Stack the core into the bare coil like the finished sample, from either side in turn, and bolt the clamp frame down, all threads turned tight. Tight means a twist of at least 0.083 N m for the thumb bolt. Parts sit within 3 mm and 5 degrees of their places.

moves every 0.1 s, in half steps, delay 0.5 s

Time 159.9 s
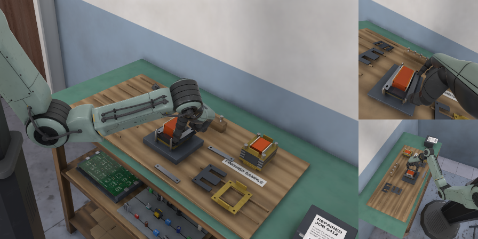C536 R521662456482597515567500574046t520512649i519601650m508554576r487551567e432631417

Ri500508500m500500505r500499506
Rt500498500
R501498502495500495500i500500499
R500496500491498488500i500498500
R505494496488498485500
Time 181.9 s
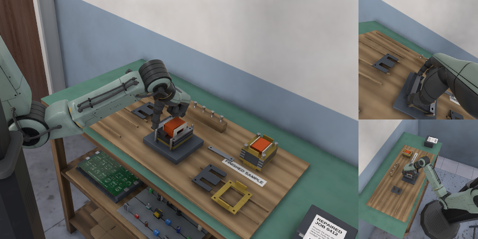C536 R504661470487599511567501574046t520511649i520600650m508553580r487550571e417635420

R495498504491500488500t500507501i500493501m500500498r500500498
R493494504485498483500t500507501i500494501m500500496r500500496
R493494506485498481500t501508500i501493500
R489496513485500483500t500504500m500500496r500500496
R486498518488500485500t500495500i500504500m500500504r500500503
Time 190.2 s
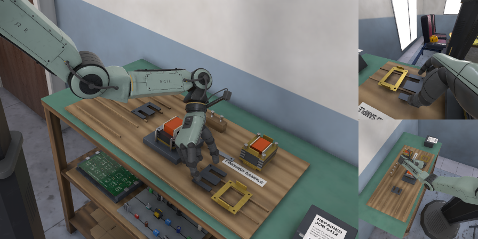C536 R536672428544583465437501422051t520508649i520604650m508552590r487548580e451608440

Ri499500500
hold
Rt499499500i499500500
Rt499502500i499498500
Rt499505500i499494500
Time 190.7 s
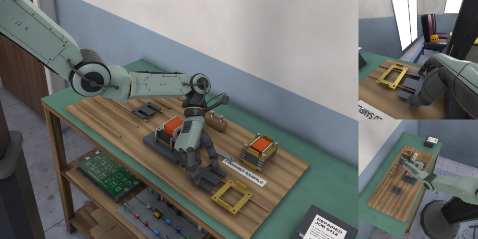C536 R536676428545582464437501422051t520508649i520604650m508552590r487548580e452607441

hold
Rt499505500
Rt499505500i500494500
Rt499500500
Ri500494500
Rt499505500i500494500m500500499
Rt500517499i501483499m500500497r500500497
Rt501528497i502473497m500499496r500500496
Rt501531495i502470496m500500496
Rm500500496r500500497
Rm500500496r500500497
Rm500500496r500500497
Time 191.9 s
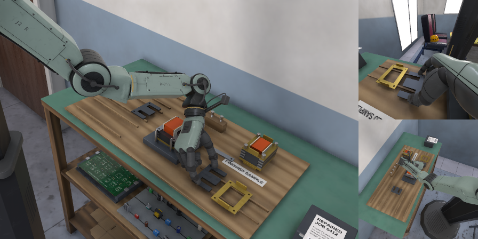C536 R536676428545582464437500422046t521511649i520601650m508552590r487548580e452607441

Rm500500496r500501497
Rm500500496r500501497
R500504500
R500502500m500501497r500501497
R499496498
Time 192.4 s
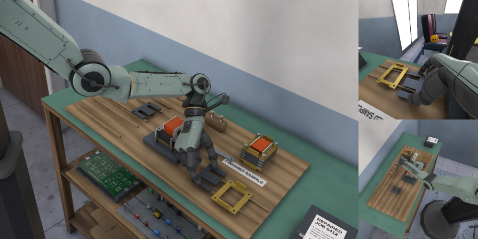C536 R536676428545582464437500422045t521513649i520602650m508552583r487548574e452607441

R498488499
R498474501m500501499r500502499
R500462500502498499500
R499456502500488500500
R497456503498476499500
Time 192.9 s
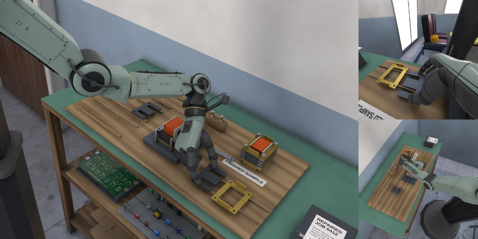C536 R536675428545582464437500422045t521513649i520602650m508552578r487550570e452607441

R495466504498464499500
R493478504499454496500
R493486506499446496500
R493488506499440496500
R493488506498436494500
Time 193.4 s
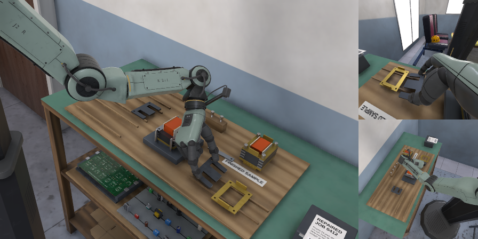C536 R536668428546583467441501419046t520513649i519602650m508554576r487552568e447610439

R495490505498434494500
R496490507500434494500
R496488507500434494500
R498488507501438496500
R500490506503444495500
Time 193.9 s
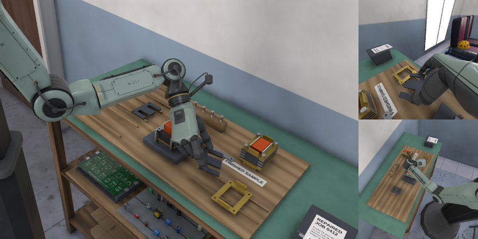C536 R535662431557582491483501401046t520513649i519602650m508554576r487552568e426623430

R500492506503448495500
R499492504503452497500t501529496i503470496
R501492504503456497500
R502492506503456497500
R502492506503456497500
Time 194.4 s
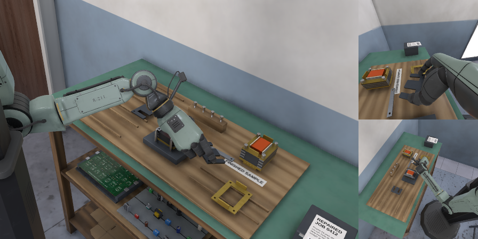C536 R534659434553580527544501410046t520513649i519602650m508554576r487552568e406629419

R504492505504456499500
R504492507504454499500
R504492507504450499500
R504492507502448499500
R505492509504444501500
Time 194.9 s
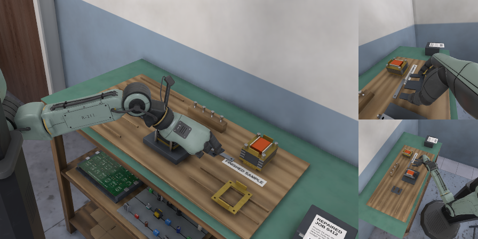C536 R533656437537578550580500440046t520512649i520601650m508554576r487552568e401629415

R506494513504438501500
R506494513504434501500
R506494513505434503500
R506496513503438503500
R504496515503442503500
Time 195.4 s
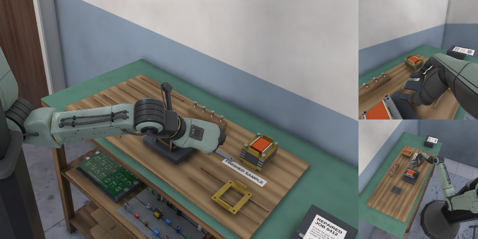C536 R533654440512577563598500482046t519512649i520601650m508554576r487552568e411628413

R502498516503448503500
R503506512502456501500
R503512510501462502500
R500516508501474502500
R501516504501486502500
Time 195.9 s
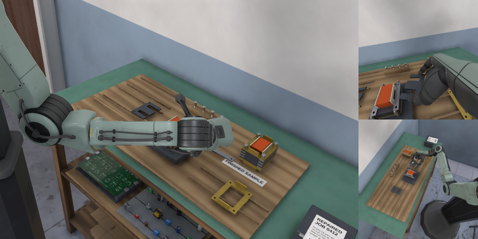C536 R532653443473575560591500541046t519512649i520601650m508554576r487552568e437619407

R498510501
hold
hold
hold
R499506502506500507500
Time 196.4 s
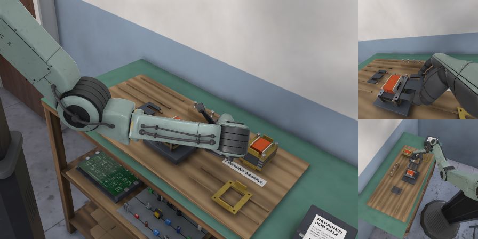C536 R532656446450573546568500573046t519512649i520601650m508554576r487552568e458606406

R495512505514500515500
R492512508515500517500
R488510509512500515500
R483508513509500512500
R481506515507500509500
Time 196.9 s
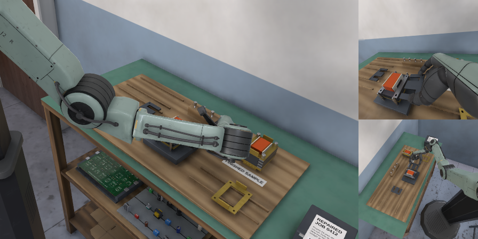C536 R531657446449573545566500575046t519512649i520601650m508554576r487552568e459605406

R480504518
R480502518502500501500
R480502516
R483502513
R488502509
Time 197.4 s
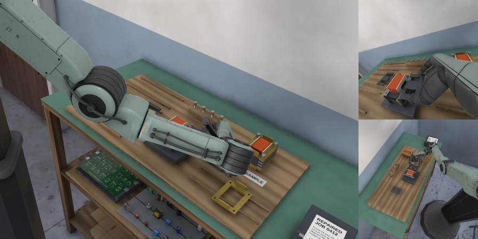C536 R529660449440560553566500575046t519512649i520601650m508554576r487552568e466599405

R493500506
hold
hold
hold
R500500500t502527497i502473497m500500501r500499500
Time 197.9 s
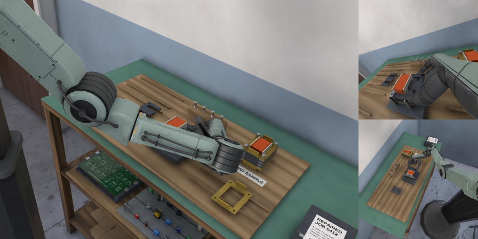C536 R523661454439557554566500575046t519512649i520601650m508554576r487552568e460604407

R500502500t501514499i501486500m500499506r500498505
Rt500498500i500501500m500498509r499499507
Rt500493500i500507500m500500507r500498510
Rt500492500i500508500m500500507r500498508
Rt499492499i500508499m500500505
Rt499494499
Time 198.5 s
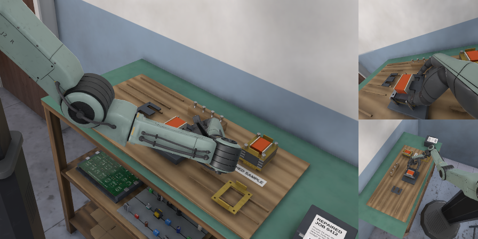C536 R522661455438557554566500575047t519512649i520601650m508554576r487552568e459605407

R503496497497500497500i500500499
R507492496494500493500t499500500i500499500m500500501
R517492493487500483500t500502501
R525494493476500473500t500503501i500499501
R532498504470500467500
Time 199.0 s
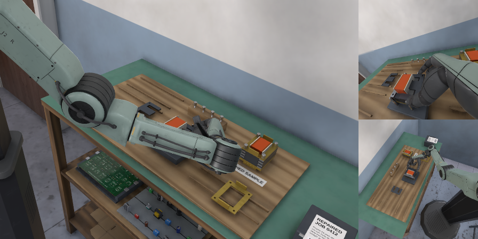C536 R522661455438557554566500575057t520505649i519608650m508552588r487548580e459605407

R534504520469502463500
R527510532470500467500
R519510538476500471500
R507508533486500481500
R494504522493500491500
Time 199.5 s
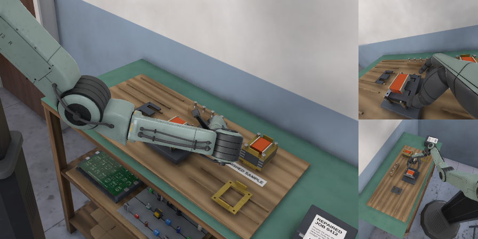C536 R526661453446570547566500575058t519503649i519608650m508552590r487548580e456608409

R491500513
R493500506
hold
Rt501500499
R498500501
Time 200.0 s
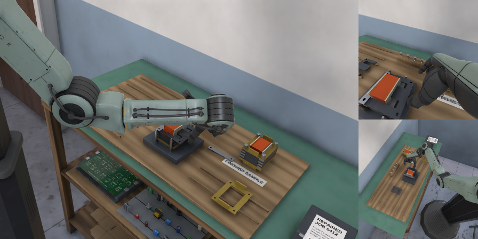C536 R534664460469591528566500575057t519504649i519608650m508552590r487548580e449613416

Rt502500499
hold
hold
R503486497497502497500t500504501i500498500
R509472493493506491500t500505501i500499500
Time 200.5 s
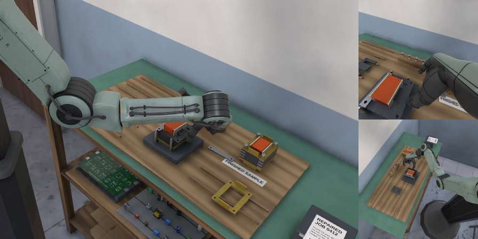C536 R533664461470591527566500575057t519504649i519608650m508552590r487548580e447614417

R512466492489516489500t500510500i501493500m500500498r500500498
R514466492489530489500t500514500i501488500m500499496r500500496
R516478489490548492500t500498500i500499500m500500501r500500501
R520492488490560494500t499495500i499503500m500500502r500500502
R520498490493564496500t499492500i499506500
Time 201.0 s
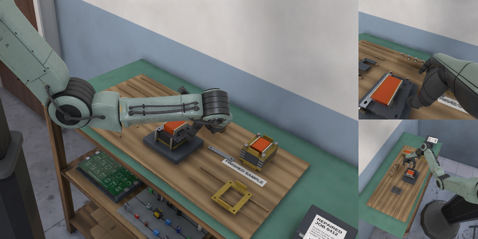C536 R533662461472592526567500574054t520506649i519607650m508552590r487548580e447614417

R523500492493566496500
R523500492491566496500t500498500
R521500492491566498500
R521500494492566500500
R523500494492564500500
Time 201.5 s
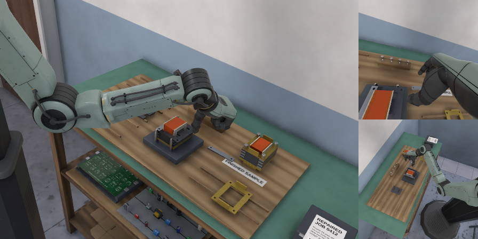C536 R539656458489596524591500541048t519510649i520603650m508552590r487548580e437620419

R525504493492562500500
R523510494492562502500
R517528495493550504500
R512550497495532504500
R506554498496516501500
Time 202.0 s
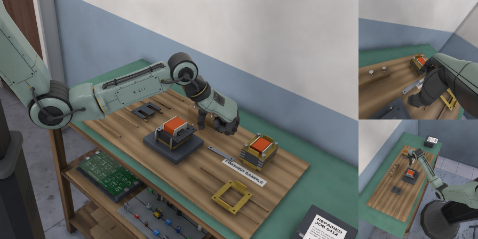C536 R545656456503598520599501484051t519508649i519604650m508552590r487548580e432622424

R502542499
R498526499
R498510499500500500500
R498502501
hold
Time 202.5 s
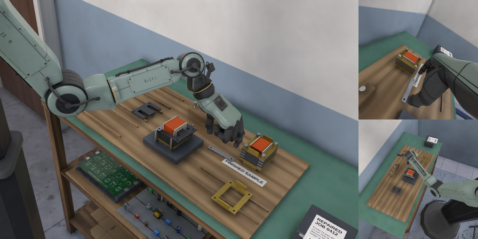C536 R551664453509599512579500439051t519508649i519604650m508552590r487548580e439617432

hold
R500510500
R500522500501500502500
R502530499
R501532498
R499526498
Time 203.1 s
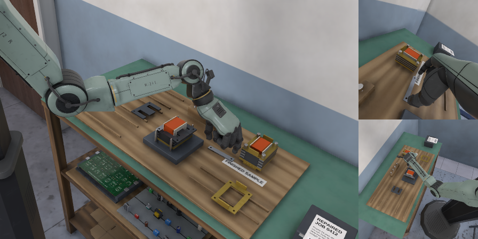C536 R550668453509599511578500438051t519508649i519604650m508552590r487548580e439617432

R500520500
R500512500
R498508501
R498508501501500502500
hold
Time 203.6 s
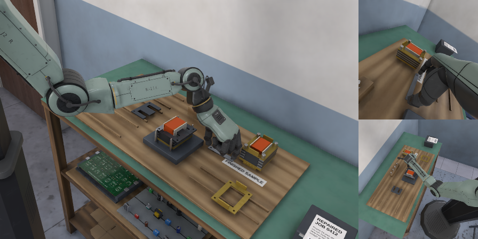C536 R551675453508599511578501438051t519508649i519604650m508552590r487548580e439617432

hold
Rt500503500i500499500
Rt500506500i500495500
Rt500505500i500492500
Rt500505500i500490500
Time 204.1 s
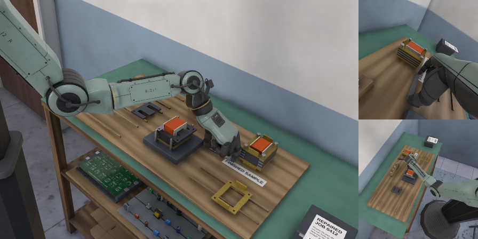C536 R551677453508599511578501438051t519508649i519604650m508552590r487548580e439617432

Rt500505500i500495500
Rt501502500i501498500
Rt501513499i502487499m500500498r500500498
Rt502524498i503476498m500499496r500500496
R498508501t502530496i503470496
Rm500500496r500500496
Rm500500496r500500497
Rm500500496r500500497
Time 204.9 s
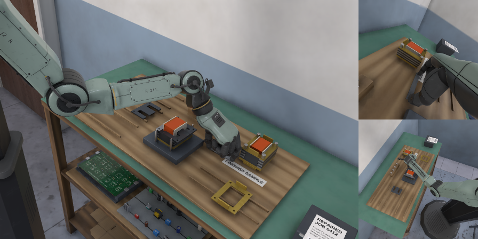C536 R551677453508599511578500438046t519511649i519601650m508552590r487548580e439617432

Rm500500496r500501497
hold
R498506501m500500496r500501497
R498502501
R498496501m500501497r500501497
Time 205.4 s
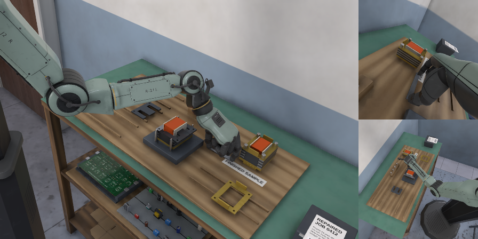C536 R551677453508599511578501438045t519512649i519600650m508552583r487548574e439617432

R498486501
R498470501
R498454501m500502499r500501499
R498436499500496500500
R493430498500486500500
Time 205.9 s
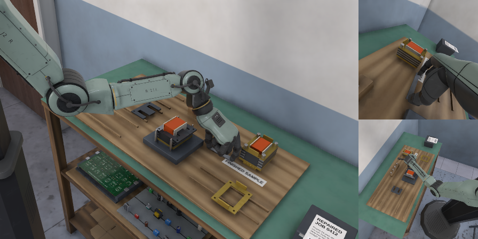C536 R551677453508599511578501438045t520512649i519600650m508552578r486550570e439617432

R485438498502472499500
R474454497502458499500
R468470496504444499500
R466482497506436498500
R465490495506434498500
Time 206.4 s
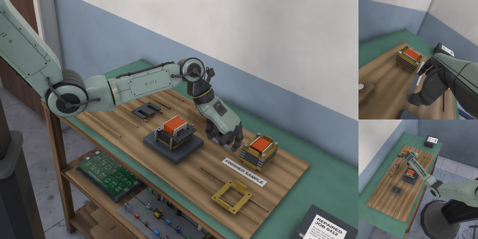C536 R550665453508599512580501440047t520512649i519600650m508554576r486551568e439617432

R465496495504434499500
R464500497504436501500
R464502497507436502500
R466502497507434502500
R468500496505434503500
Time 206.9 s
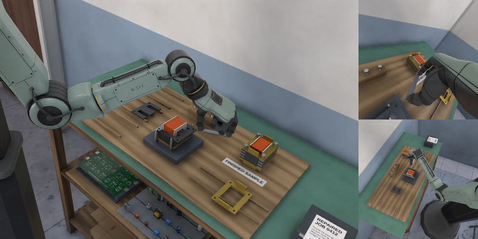C536 R542655453502599517599501485047t520511649i519600650m508554576r486551568e431622425

R468500498505438503500
R473502499505448503500
R481502499503464503500
R489500499501478504500
R494502500501490502500
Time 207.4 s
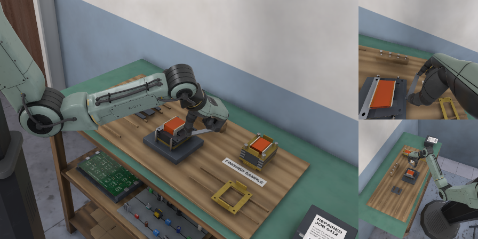C536 R531655452491598518589500546047t520512649i519600650m508554576r486551568e429623418

R498500501
hold
hold
R495506504
R490512509
